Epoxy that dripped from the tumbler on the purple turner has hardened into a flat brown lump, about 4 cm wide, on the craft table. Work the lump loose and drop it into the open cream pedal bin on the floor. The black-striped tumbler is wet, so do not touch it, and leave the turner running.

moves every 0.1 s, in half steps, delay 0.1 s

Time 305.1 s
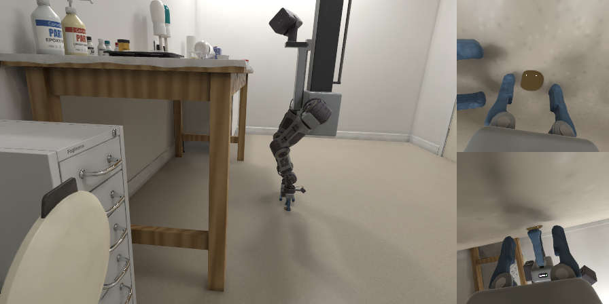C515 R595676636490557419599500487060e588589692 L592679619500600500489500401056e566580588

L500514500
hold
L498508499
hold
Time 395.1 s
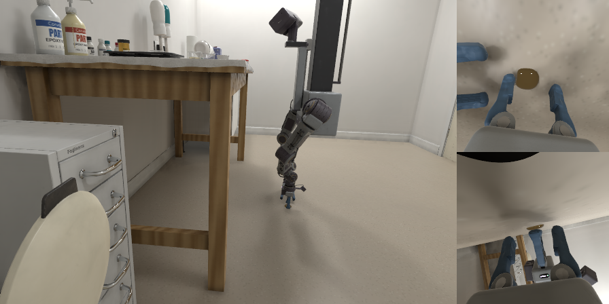C515 R597676642485554418598500482059e596590695 L594679626501600500482500402056e573586584

hold
hold
R501500507500496500500 L504502506500496500500
R500500513500492500500 L506506511500492500482
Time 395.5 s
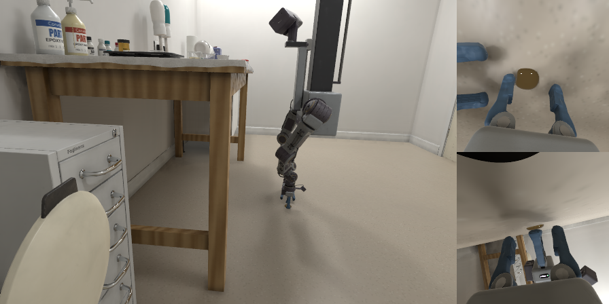C515 R597676642485554418598500482059e596590695 L594679626501600500482500402056e573586584

R500500513500492500500 L505508513500492500500
R500498509 L502508510
hold
hold
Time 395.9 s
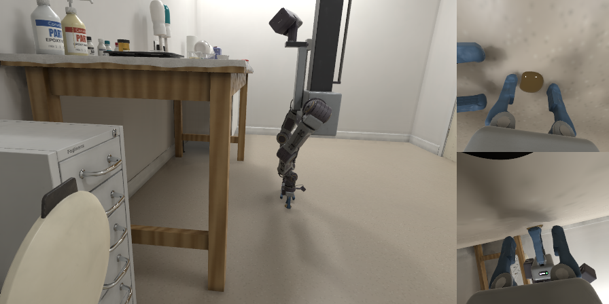C515 R597676644488554417599500486059e595590696 L595680628501600500486500401045e575586585

L501504498
L501508498
hold
hold
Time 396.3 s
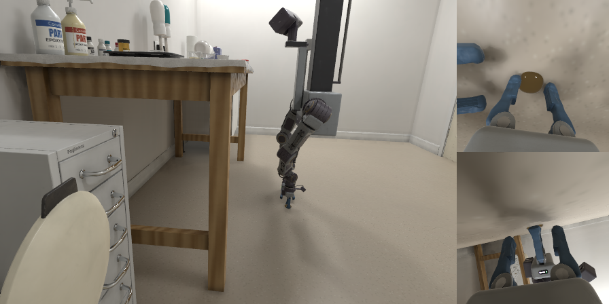C515 R597676644488554417599500486059e595590696 L594680628500600500486500401038e576587586

hold
hold
hold
L502506501500500500493
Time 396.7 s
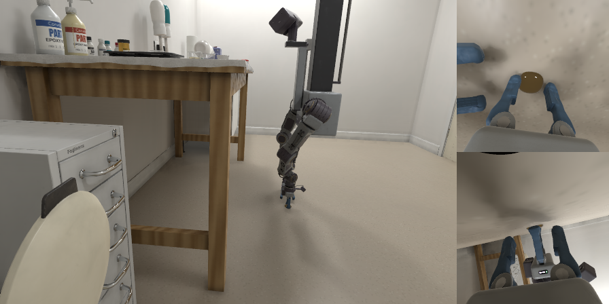C515 R597676644488554417599500486059e595590696 L594680628500600500486500401038e576587586

hold
hold
R501500503 L502506501500500500504
L501506498500500500508
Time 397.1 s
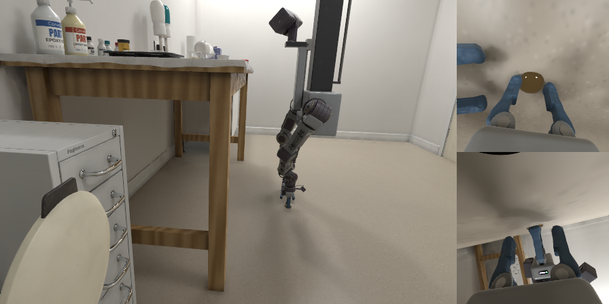C515 R597676644488554417599500486059e595590696 L594680628500600500486500401034e576587586

hold
hold
hold
hold
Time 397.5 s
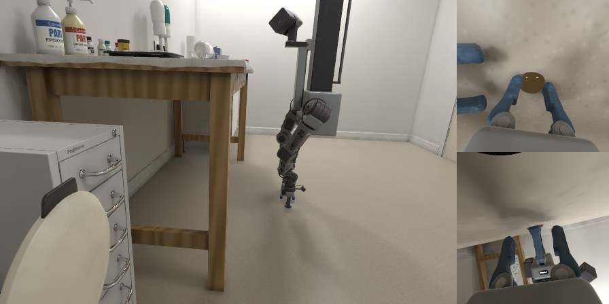C515 R597676644488554417599500486059e595590696 L595680628500600500486500401033e576587586

hold
hold
hold
L502506496500500500497
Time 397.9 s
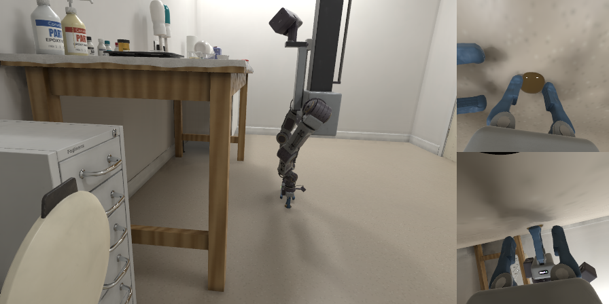C515 R597676644488554417599500486059e595590696 L595680628500600500486500401033e576587586

hold
hold
hold
hold
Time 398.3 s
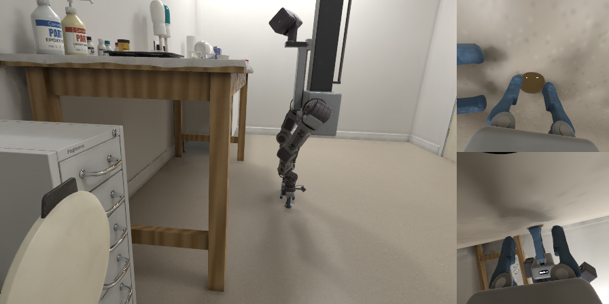C515 R597676644488554417599500486059e595590696 L595680628500600500486500401033e576587586

hold
hold
hold
L502506496500500500496
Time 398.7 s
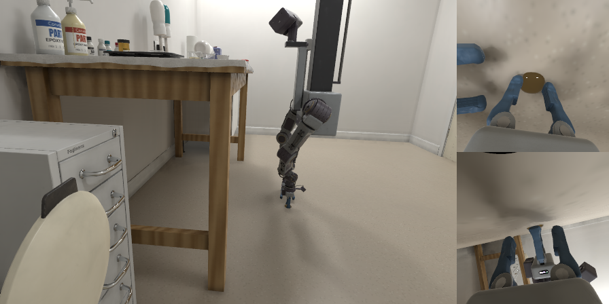C515 R597676644488554417599500486059e595590696 L595680628500600500486500401032e576587586

L502506496500500500509
L500506496500500500490
hold
hold
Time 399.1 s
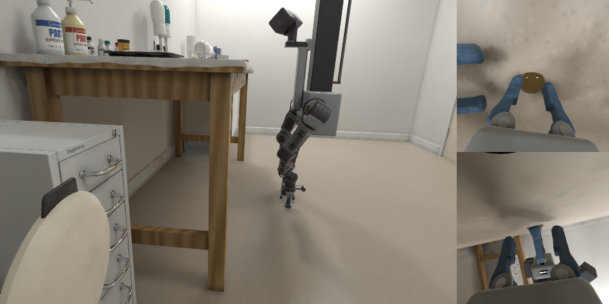C515 R597676644488554417599500486059e595590696 L595680628500600500486500401032e576587586

hold
hold
hold
hold
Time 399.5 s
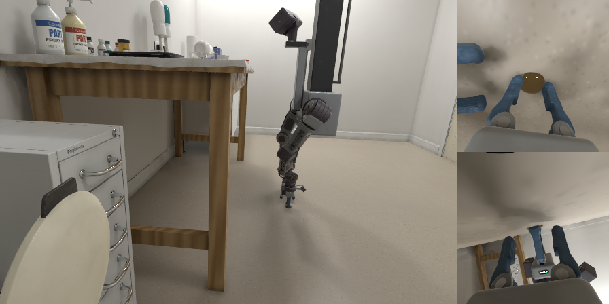C515 R597676644488554417599500486059e595590696 L595680628500600500486500401032e576587586

hold
hold
L500506496500500500510
hold
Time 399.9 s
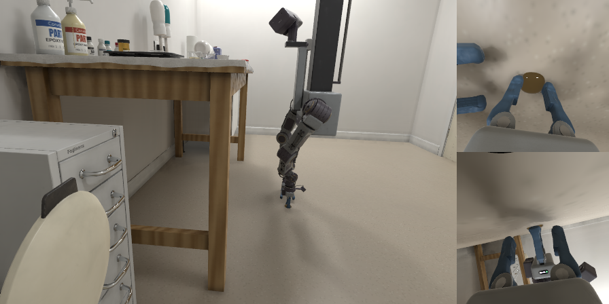C515 R597676644488554417599500486059e595590696 L595680628500600500486500401031e576587586

L502502496500500500490
L500496496500500500497e500504491
L500494491
hold
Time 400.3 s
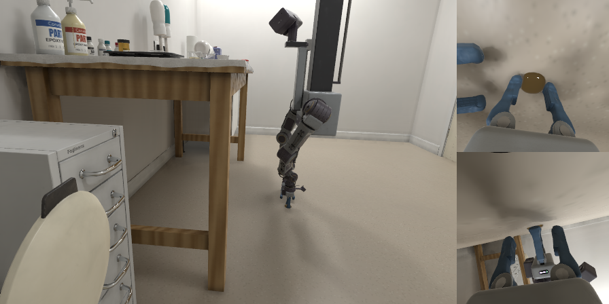C515 R597676644488554417599500486059e595590696 L595680628500600500486500401032e576587585

L499498497
hold
hold
hold
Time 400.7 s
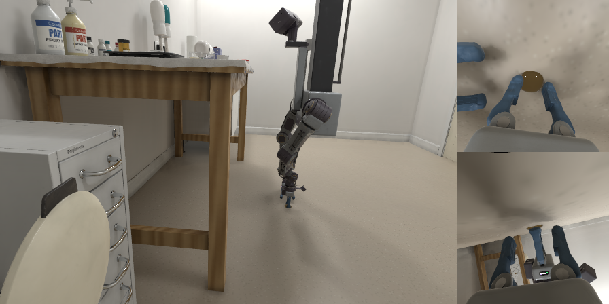C515 R597676644488554417599500486059e595590696 L594680628500600500486500401032e576587584

hold
hold
hold
hold
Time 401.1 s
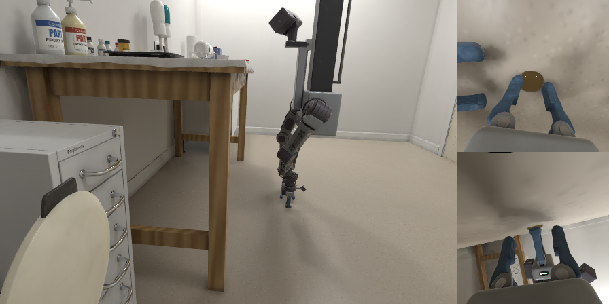C515 R597676644488554417599500486059e595590696 L594680628500600500486500401032e576587584

hold
hold
hold
hold
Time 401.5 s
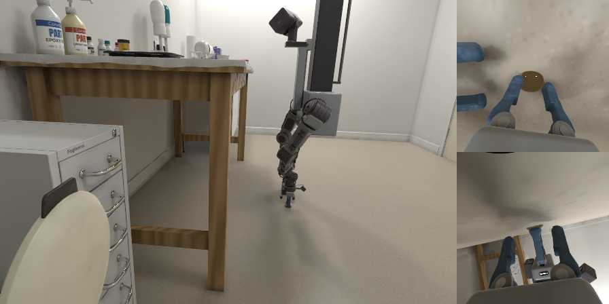C515 R597676644488554417599500486059e595590696 L594680628500600500486500401032e576587584

hold
hold
hold
hold
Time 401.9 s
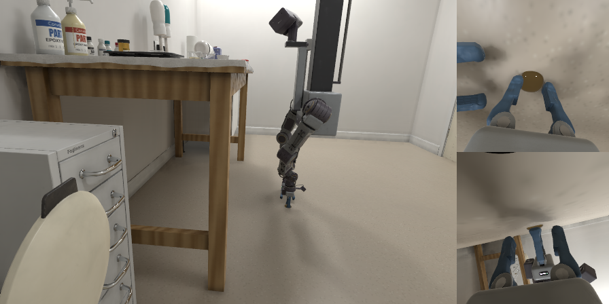C515 R597676644488554417599500486059e595590696 L594680628500600500486500401032e576587584

hold
hold
hold
hold
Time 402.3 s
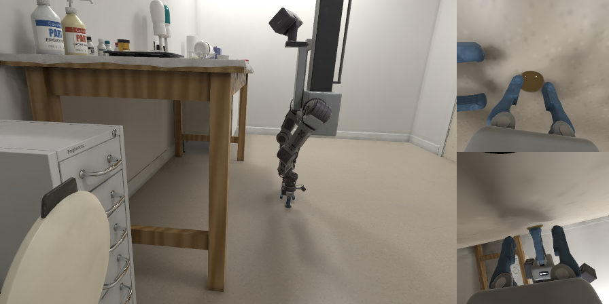C515 R597676644488554417599500486059e595590696 L594680628500600500486500401032e576587584

hold
hold
hold
hold
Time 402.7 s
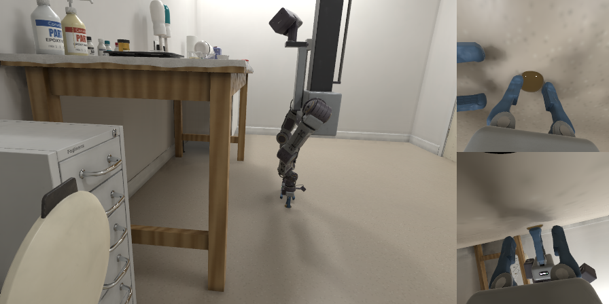C515 R597676644488554417599500486059e595590696 L594680628500600500486500401032e576587584

hold
hold
hold
hold
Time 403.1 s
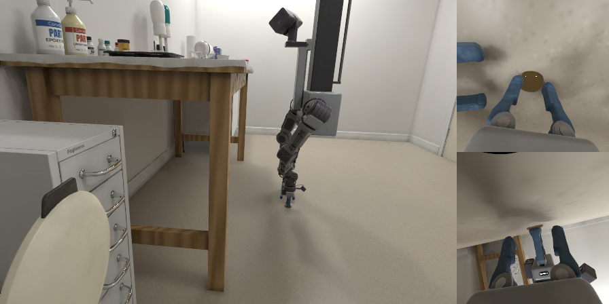C515 R597676644488554417599500486059e595590696 L594680628500600500486500401032e576587584

hold
hold
hold
hold
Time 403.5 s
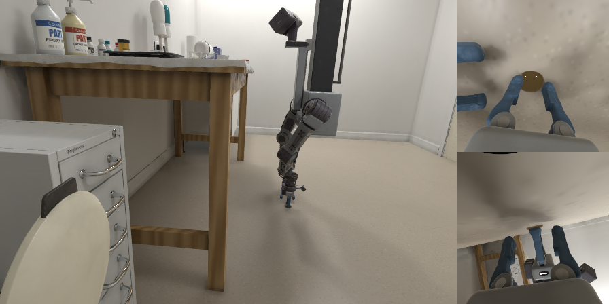C515 R597676644488554417599500486059e595590696 L594680628500600500486500401032e576587584

hold
hold
hold
hold
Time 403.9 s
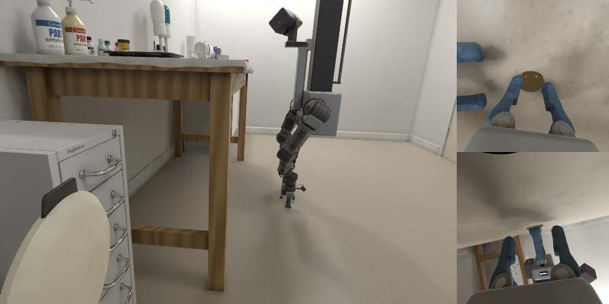C515 R597676644488554417599500486059e595590696 L594680628500600500486500401032e576587584

hold
hold
hold
hold
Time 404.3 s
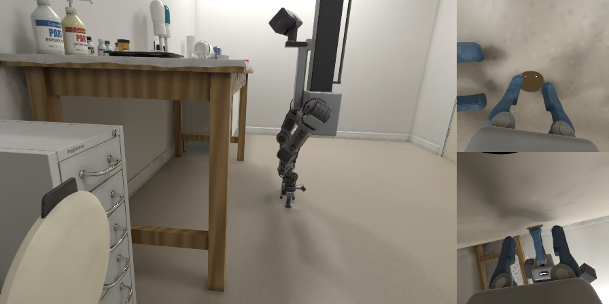C515 R597676644488554417599500486059e595590696 L594680628500600500486500401032e576587584

hold
hold
hold
hold
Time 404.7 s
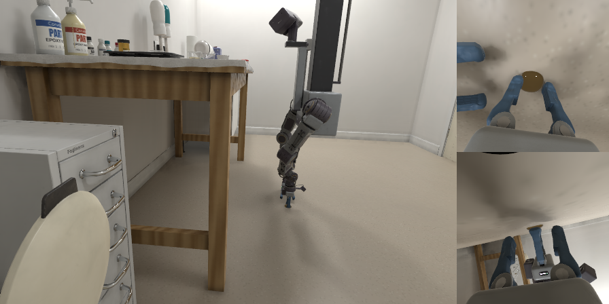C515 R597676644488554417599500486059e595590696 L594680628500600500486500401032e576587584

hold
hold
hold
hold
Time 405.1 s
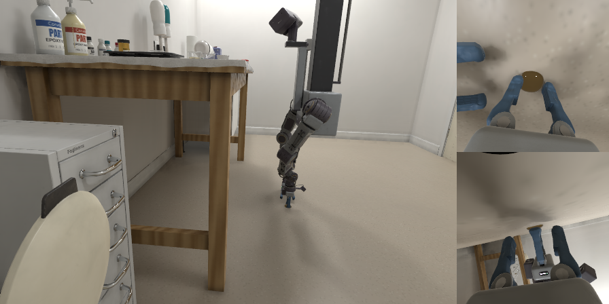C515 R597676644488554417599500486059e595590696 L594680628500600500486500401032e576587584

hold
hold
hold
hold
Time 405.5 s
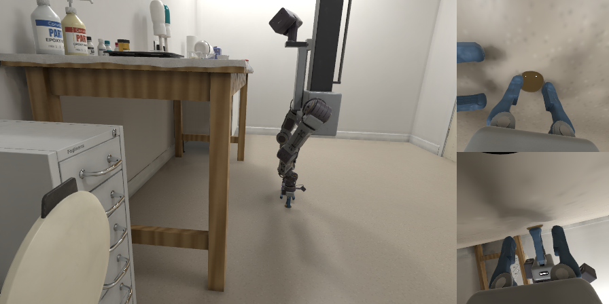C515 R597676644488554417599500486059e595590696 L594680628500600500486500401032e576587584

hold
hold
hold
hold
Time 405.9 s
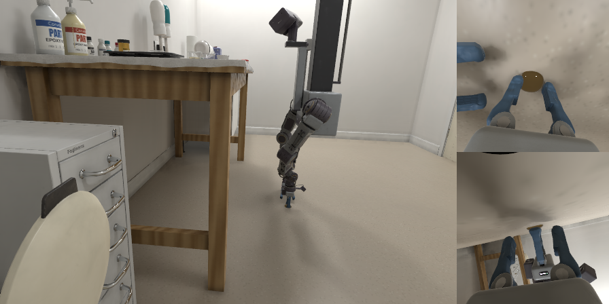C515 R597676644488554417599500486059e595590696 L594680628500600500486500401032e576587584

hold
hold
hold
hold
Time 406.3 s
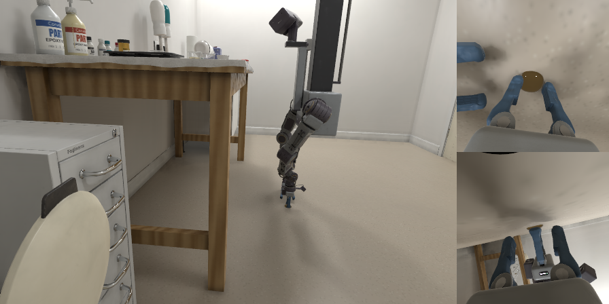C515 R597676644488554417599500486059e595590696 L594680628500600500486500401032e576587584

hold
hold
hold
hold
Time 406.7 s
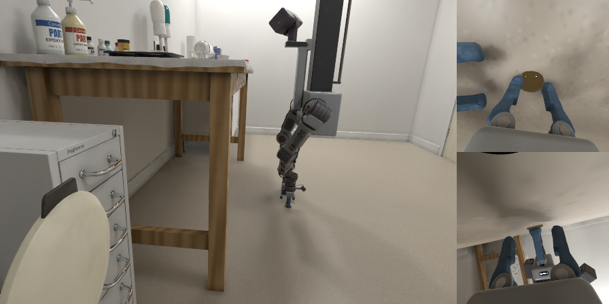C515 R597676644488554417599500486059e595590696 L594680628500600500486500401032e576587584

hold
hold
hold
hold
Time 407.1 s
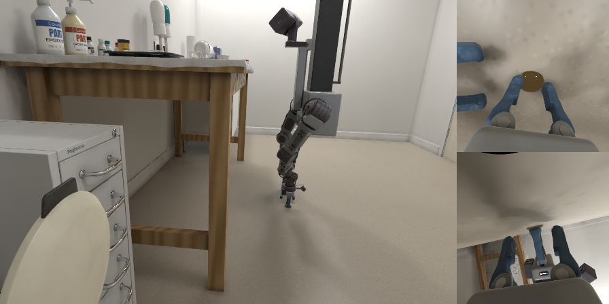C515 R597676644488554417599500486059e595590696 L594680628500600500486500401032e576587584

hold
hold
hold
hold
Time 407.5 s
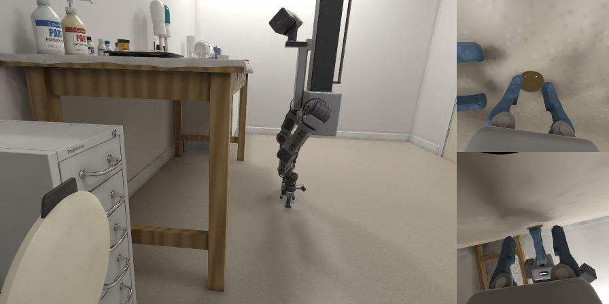C515 R597676644488554417599500486059e595590696 L594680628500600500486500401032e576587584

hold
hold
hold
hold
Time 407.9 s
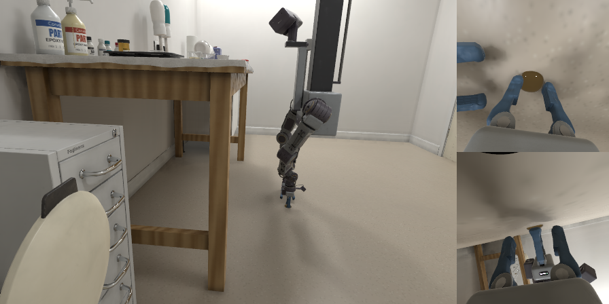C515 R597676644488554417599500486059e595590696 L594680628500600500486500401032e576587584

hold
hold
hold
hold
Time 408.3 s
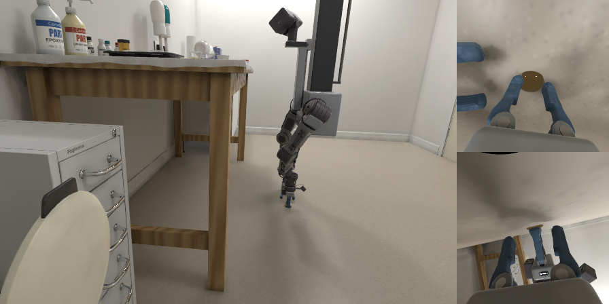C515 R597676644488554417599500486059e595590696 L594680628500600500486500401032e576587584

hold
hold
hold
hold
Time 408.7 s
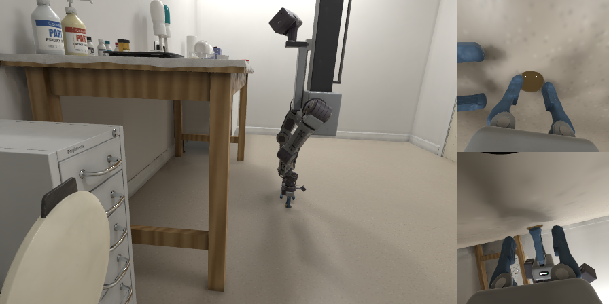C515 R597676644488554417599500486059e595590696 L594680628500600500486500401032e576587584

hold
hold
hold
hold
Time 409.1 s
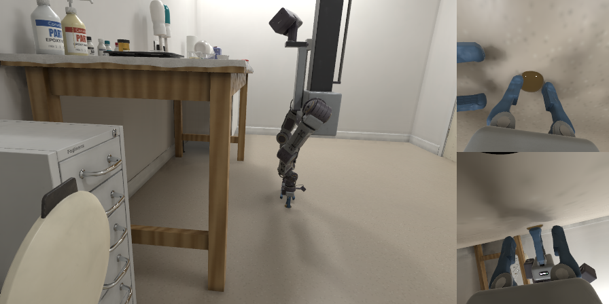C515 R597676644488554417599500486059e595590696 L594680628500600500486500401032e576587584

hold
hold
hold
hold
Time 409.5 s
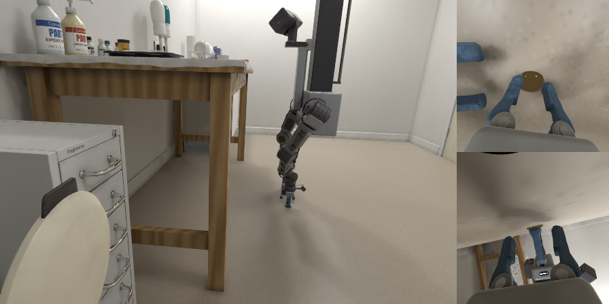C515 R597676644488554417599500486059e595590696 L594680628500600500486500401032e576587584

hold
hold
hold
hold
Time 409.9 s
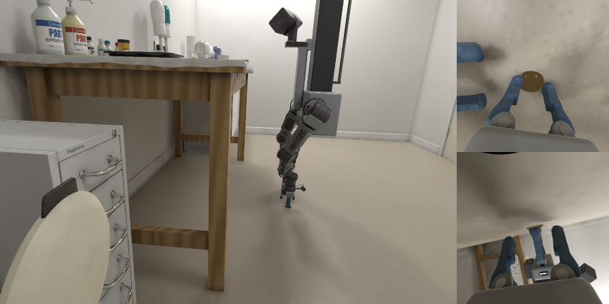C515 R597676644488554417599500486059e595590696 L594680628500600500486500401032e576587584

hold
hold
hold
hold
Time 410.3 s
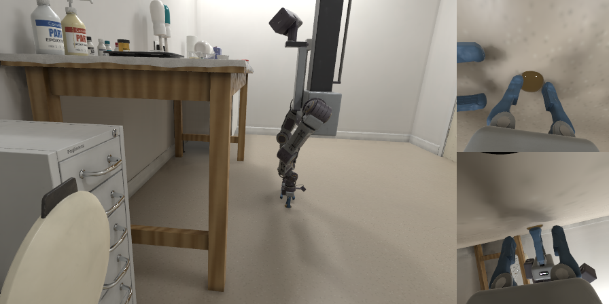C515 R597676644488554417599500486059e595590696 L594680628500600500486500401032e576587584

hold
hold
hold
hold
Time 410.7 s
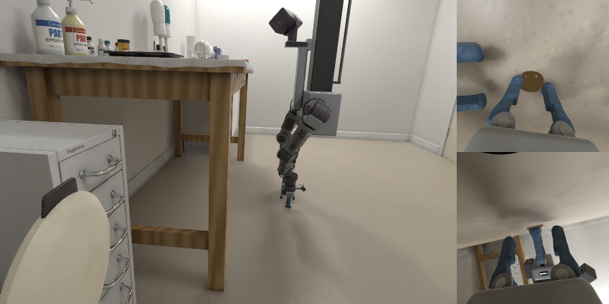C515 R597676644488554417599500486059e595590696 L594680628500600500486500401032e576587584

hold
hold
hold
hold
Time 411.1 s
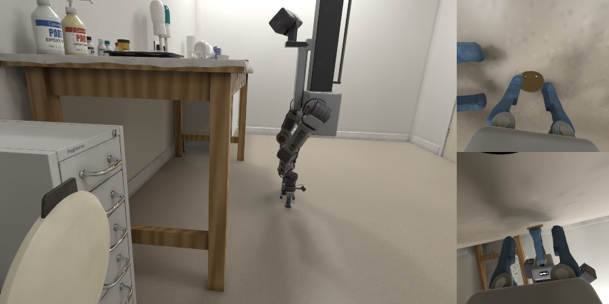C515 R597676644488554417599500486059e595590696 L594680628500600500486500401032e576587584

hold
hold
hold
hold
